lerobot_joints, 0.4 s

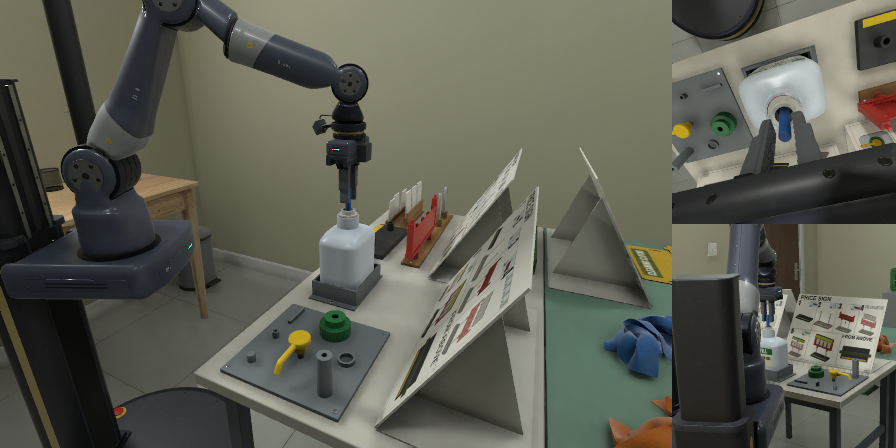R joints -2 38 72 0 70 27, 566 19 224, 0 1 -100, 43 90 1, 22. Torso joints 549. Camera 558 -749 450, -2 93 -35, 100 2 0
{"j1.pos": -1.9, "j2.pos": 37.8, "j3.pos": 72.1, "j4.pos": 0.5, "j5.pos": 70.1, "j6.pos": 27.3, "grip.pos": 20, "t1.pos": 548.6}

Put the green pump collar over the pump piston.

{"j1.pos": -1.6, "j2.pos": 36.2, "j3.pos": 69.9, "j4.pos": 0.4, "j5.pos": 74.0, "j6.pos": 25.1, "grip.pos": 20, "t1.pos": 548.7}
